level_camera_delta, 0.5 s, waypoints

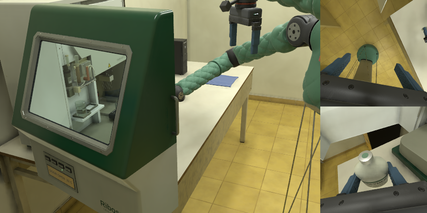R -74 706 1373, -58 50 -64, -74 0 68, 61. L 256 253 1024, 0 100 0, -34 0 94, 110. Camera 879, -2 41 91, 100 4 0

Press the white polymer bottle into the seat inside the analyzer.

R387432539501569500490 L500500500500500500500
